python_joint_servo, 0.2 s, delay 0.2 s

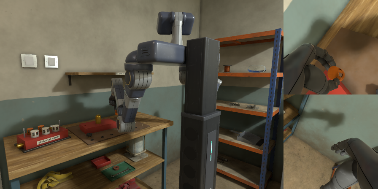R joints 95 50 -17 69 52 -104 -64, 231 -663 114, 0 0 -100, 100 0 0, 96, tips 15 -12 123, 21 106 124, 4 106 125, -13 107 122, -28 104 102. L joints -15 35 -5 97 6 -94 -2, 526 34 124, 0 -1 -100, -91 41 -1, 25, tips 15 -26 124, 23 -67 125, 6 -65 125, -9 -41 57, -21 -40 52. Torso joints 575. Base. Camera -487 698 398, 74 -66 -13, -67 -74 0
right.servo_j([1.663, 0.871, -0.300, 1.210, 0.906, -1.820, -1.108])
right.gripper.move(0.096)
right.move_thumb(0.015, -0.012, 0.123)
right.move_index(0.021, 0.106, 0.124)
right.move_middle(0.004, 0.106, 0.125)
right.move_ring(-0.013, 0.107, 0.122)
right.move_little(-0.028, 0.104, 0.102)
left.servo_j([-0.255, 0.604, -0.079, 1.694, 0.102, -1.644, -0.044])
left.gripper.move(0.025)
left.move_thumb(0.015, -0.026, 0.124)
left.move_index(0.023, -0.067, 0.125)
left.move_middle(0.006, -0.065, 0.125)
left.move_ring(-0.009, -0.041, 0.057)
left.move_little(-0.021, -0.040, 0.052)
torso.move(0.575)
base.move(0.000, 0.000, 0.000)

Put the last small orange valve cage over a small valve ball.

left.servo_j([-0.059, 0.680, 0.011, 1.698, 0.201, -1.758, -0.244])
left.gripper.move(0.011)
left.move_thumb(0.016, -0.036, 0.122)
left.move_index(0.023, -0.063, 0.124)
left.move_middle(0.006, -0.060, 0.123)
left.move_ring(-0.010, -0.042, 0.056)
left.move_little(-0.021, -0.041, 0.051)
